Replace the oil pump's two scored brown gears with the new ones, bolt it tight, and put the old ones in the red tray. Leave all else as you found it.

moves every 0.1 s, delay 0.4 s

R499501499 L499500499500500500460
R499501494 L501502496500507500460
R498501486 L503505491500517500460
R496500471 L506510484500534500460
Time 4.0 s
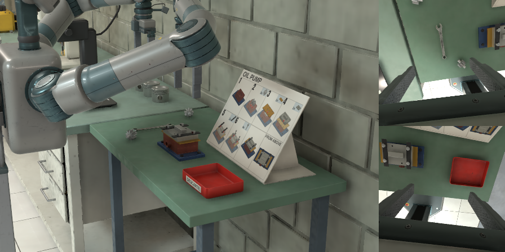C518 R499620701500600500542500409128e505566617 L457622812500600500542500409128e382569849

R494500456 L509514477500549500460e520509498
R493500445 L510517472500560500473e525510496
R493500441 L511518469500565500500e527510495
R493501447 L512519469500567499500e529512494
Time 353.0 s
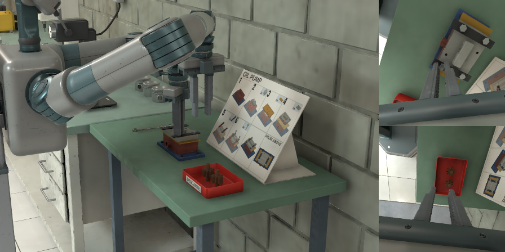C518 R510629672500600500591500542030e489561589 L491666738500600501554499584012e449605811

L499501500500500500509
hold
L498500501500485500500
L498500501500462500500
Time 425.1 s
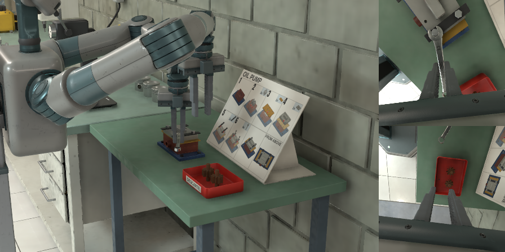C518 R510629672500600500591500542030e489561589 L491667718500600502600500498013e456587793

L484500503500522500500
L483500504500523500500e496498508
L483500505500523501500
L484500506500523501500
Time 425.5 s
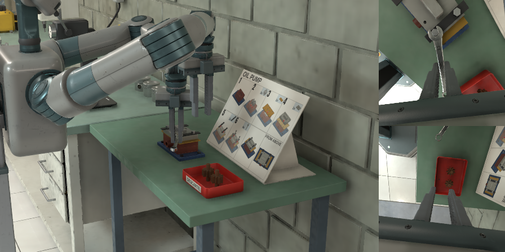C518 R510629672500600500591500542030e489561589 L489667719500600501599500484013e455587795

L484500508501523501500
L484500509501523501500
L485500510501524501500
L485500511500524501500
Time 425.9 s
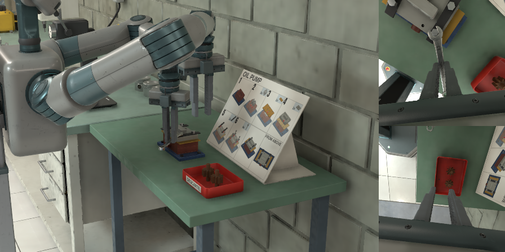C518 R510629672500600500591500542030e489561589 L484667720501600501591499458013e454587798

L486500512501524501500
L487500513501524501500
L488500513501524501500
L488500514501524501500
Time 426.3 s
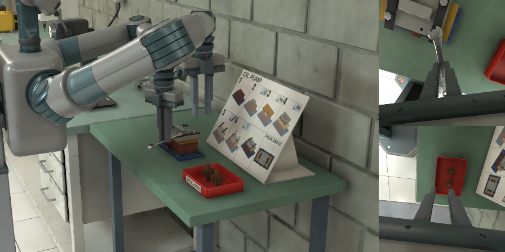C518 R510629671500600500591500542030e489561589 L479667722501600501576499435013e452589802

L489500516501524501500
L490500516501524501500
L492500515501520500500
L493501512501516500500e494498509
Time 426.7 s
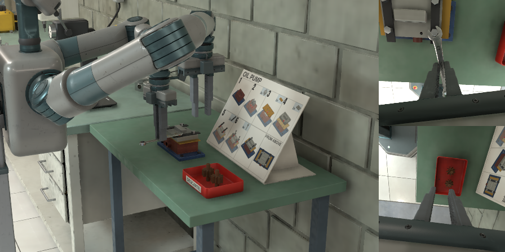C518 R510629671500600500591500542030e489561589 L476667726501600500556499417013e450590806

L495501509
hold
hold
hold
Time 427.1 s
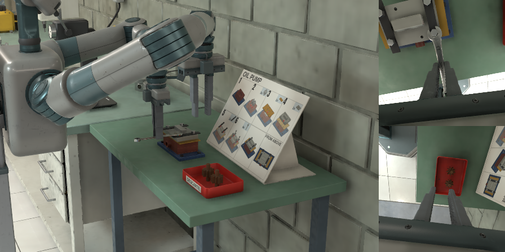C518 R510629671500600500591500542030e489561589 L473667730502600499534499406013e447591811

L498500502502499501500
L499500500501496501500
L500500498501493501500
L500501497501492500500
L498501496501493500500
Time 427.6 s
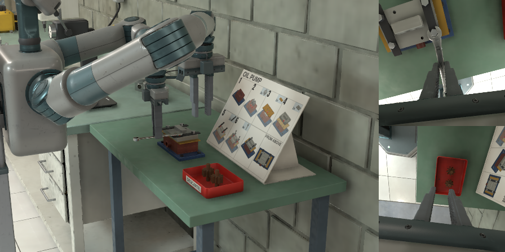C518 R510629671500600500591500542030e489561589 L473667730502600500533499406013e447590811

L495501495
L492500494
L490500494
L491500494
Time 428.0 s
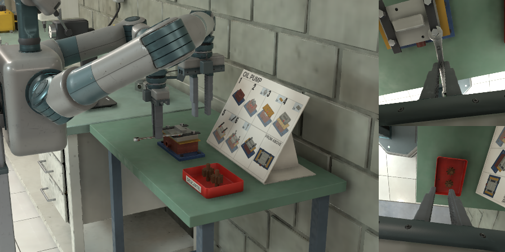C518 R510629672500600500591500542030e489561589 L473667729501600501540500408013e448590809

L492501494500498500500
L497500493500494500500
L502500490499488500500
L509500485499479500500
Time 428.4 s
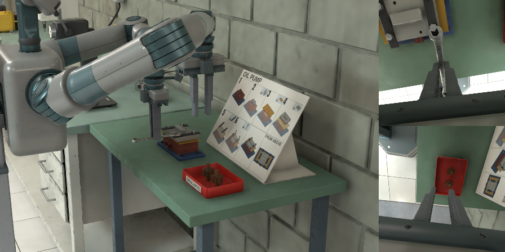C518 R510629672500600500591500542030e489561589 L471667727501600501541501409013e449589808

L514501481500471500500
L518501480500467499500
L521500481500465499500
L523500484500465499500
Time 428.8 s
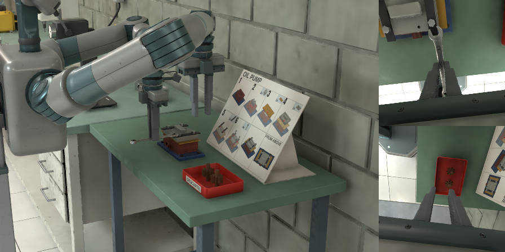C518 R509629672500600500591500542030e489561589 L472667723500600501555500417013e451589805

L525500486500464499500
L526500488500465499500e507495481
L526500491500465499500e506495483
L523500495500471499500e504495487
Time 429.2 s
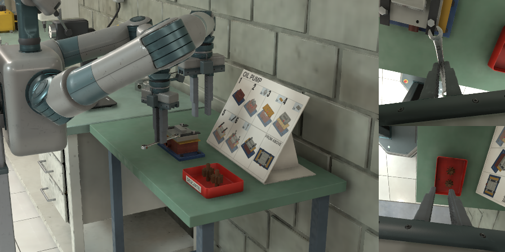C518 R510629672500600500591500542030e489561589 L479667717500600501581501442013e455588797

L517500497500477499500
L510500499500487499500
hold
hold
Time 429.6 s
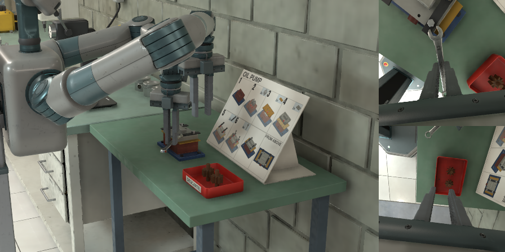C518 R510629672500600500591500542030e489561589 L488667714500600502598501482013e457587791

hold
hold
hold
L498501502
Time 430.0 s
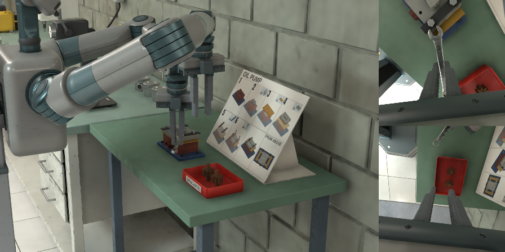C518 R510629672500600500591500542030e489561589 L491667714500600502599500490013e457586790

L498501504499499500500
L498501506
L498500507
L498500507
L497500507
L497500507
L497500508
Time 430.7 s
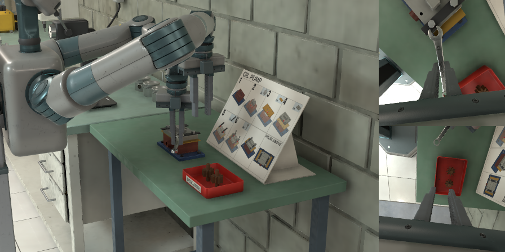C518 R510629672500600500591500542030e489561589 L490667715500600501600500491013e457587792

L498500507
hold
hold
hold
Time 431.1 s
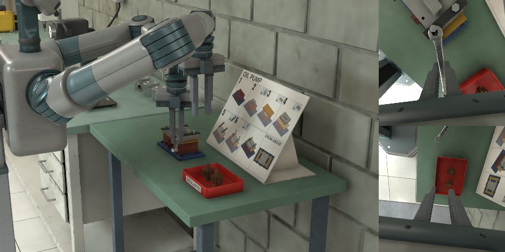C518 R510629672500600500591500542030e489561589 L490667717500600501600500490013e456587794

L496501501500503500500
L493501501500508500500
L489500502500514500500
L486500503500519500500
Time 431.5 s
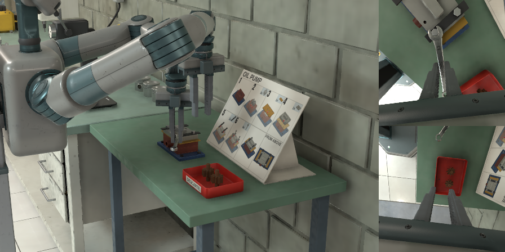C518 R510629672500600500591500542030e489561589 L490667718500600501600500491013e455587794

L483500504500522500500
L480500506501525501500
L479500507501526501500
L479500509501526502500
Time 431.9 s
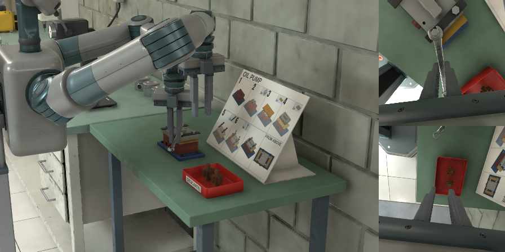C518 R510629671500600500591500542030e489561589 L488667719501600501597499476013e455587796

L480500510501526502500
L480500511501526502500
L481500513501526502500
L481500514501526502500e494501511
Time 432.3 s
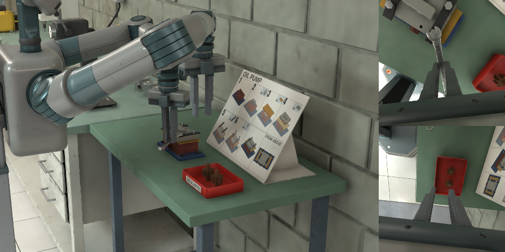C518 R510629671500600500591500542030e489561589 L483667720502600500587498451013e454588799

L482501516502526502500e493500513
L482501517502526502500e493500512
L483501518502526502500
L484501520503526502500
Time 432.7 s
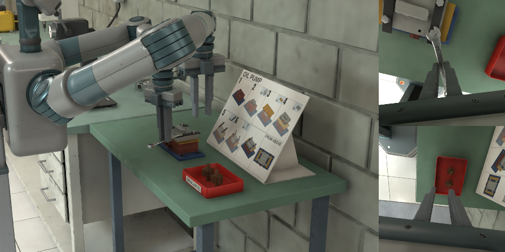C518 R510629671500600500591500542030e489561589 L479667723503600499572497431014e451589804

L485501521503526502500
L486501522503526502500
L488501523503526502500
L489501524503526502500
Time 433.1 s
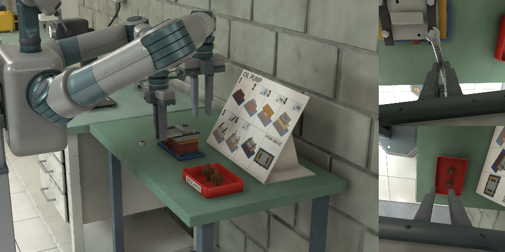C518 R510629671500600500591500542030e489561589 L475667727503600498547497412015e449590808

L491501526504526502500
L492501527504526502500
L494501528504526501500
L495502528504525501500
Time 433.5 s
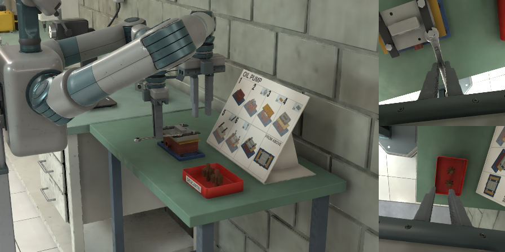C518 R510629671500600500591500542030e489561589 L473667730503600497525496403015e446592813

L497502526505521501500
L498502523505517501500
L498502520505511500500
hold
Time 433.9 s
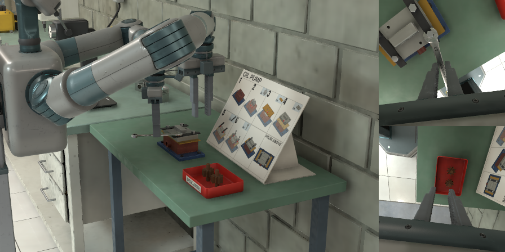C518 R510629671500600500591500542030e489561589 L472667735502600496493496400016e442594818

hold
hold
L498501512505498501500
L498501509505493501500
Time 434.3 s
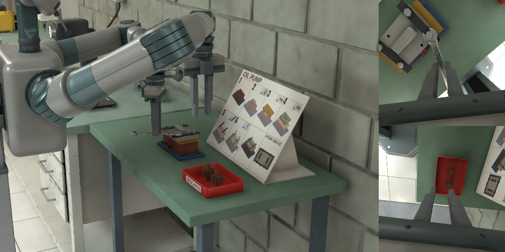C518 R510629671500600500591500542030e489561589 L472667737501600495483496402017e441595820

L497501506505488501500e506488489
L498501502505486500500
L498501499504486500500
L498501497503488500500
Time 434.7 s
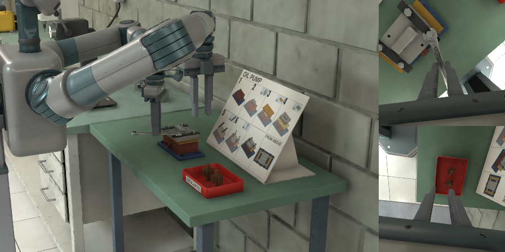C518 R510629671500600500591500542030e489561590 L472667737501600496486496401016e441595820

L496501496502492500500
L493501497
L490501498
L489500498
